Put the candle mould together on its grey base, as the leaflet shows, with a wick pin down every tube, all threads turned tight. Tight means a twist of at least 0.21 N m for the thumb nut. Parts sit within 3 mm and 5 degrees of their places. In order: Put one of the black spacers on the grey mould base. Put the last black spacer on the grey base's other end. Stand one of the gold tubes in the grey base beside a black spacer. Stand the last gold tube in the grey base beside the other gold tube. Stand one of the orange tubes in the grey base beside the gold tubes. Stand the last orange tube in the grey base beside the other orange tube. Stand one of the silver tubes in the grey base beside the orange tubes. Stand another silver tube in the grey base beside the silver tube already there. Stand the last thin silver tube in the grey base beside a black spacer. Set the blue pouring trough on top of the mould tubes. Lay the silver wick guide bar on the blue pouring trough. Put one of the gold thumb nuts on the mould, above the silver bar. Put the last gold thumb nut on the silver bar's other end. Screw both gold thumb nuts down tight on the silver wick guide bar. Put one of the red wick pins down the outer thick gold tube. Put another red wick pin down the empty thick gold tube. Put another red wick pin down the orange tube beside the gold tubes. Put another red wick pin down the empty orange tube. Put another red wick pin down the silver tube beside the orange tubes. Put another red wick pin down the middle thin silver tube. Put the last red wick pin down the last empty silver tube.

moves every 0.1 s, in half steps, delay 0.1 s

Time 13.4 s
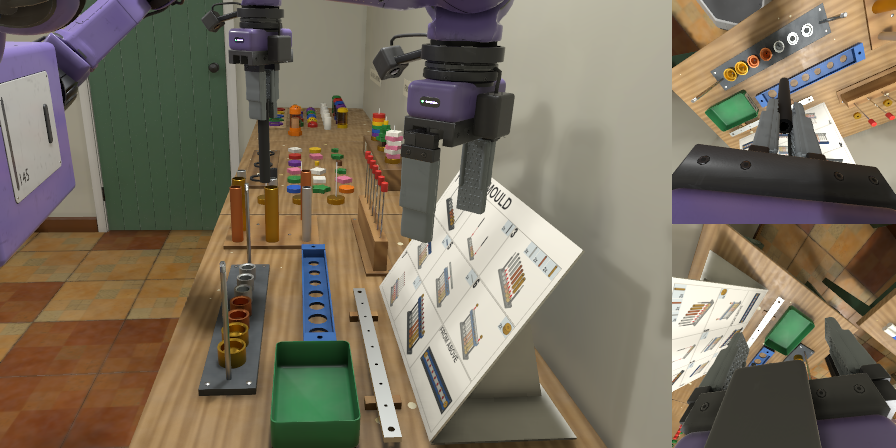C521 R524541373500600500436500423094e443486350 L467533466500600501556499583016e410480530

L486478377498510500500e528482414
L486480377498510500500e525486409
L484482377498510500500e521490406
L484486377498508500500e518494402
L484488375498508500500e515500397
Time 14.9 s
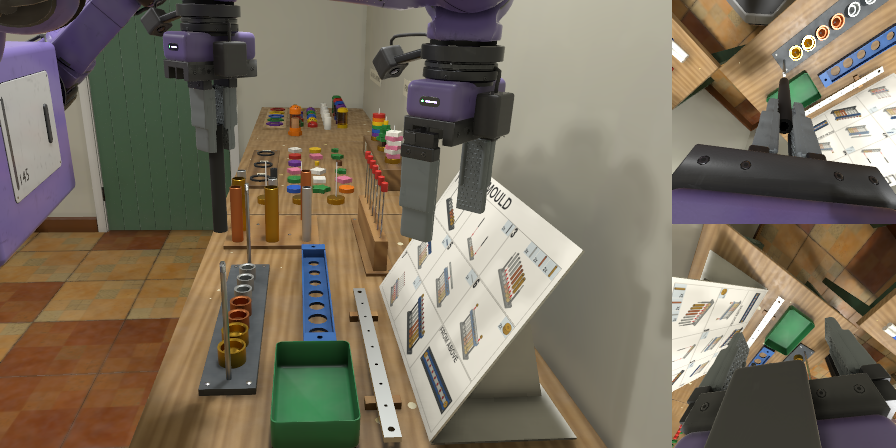C521 R524541373500600500436500423094e443486350 L461534413500600500567500574016e420479487

L500512500
L500526502
L500546500
L500556500
L500554500
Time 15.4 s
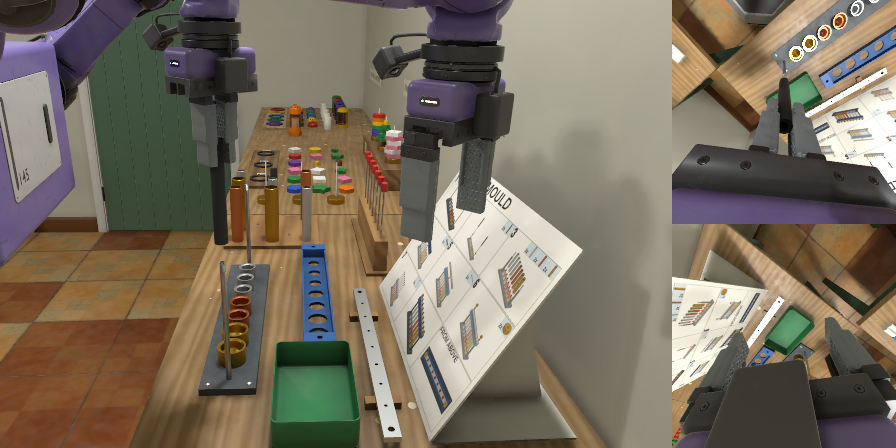C521 R524541373500600500436500423094e443486350 L461540413500600500567500574016e421480487

L500544502e513516506
L500544502e515518507
L500552502
L500574500
L500594500
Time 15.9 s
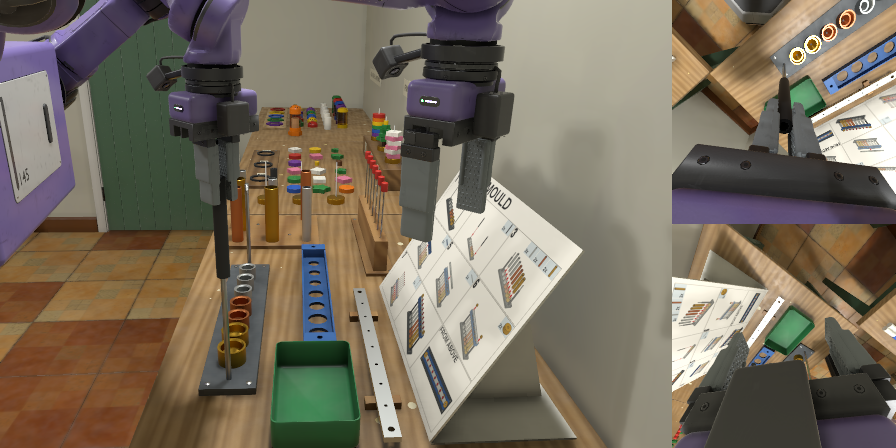C521 R524541373500600500436500423094e443486350 L461552413500600500567500574016e424484488

L500606500e525540496
L500608500e525544496
L500610500e524546492
L498606500e523546488
L500592500
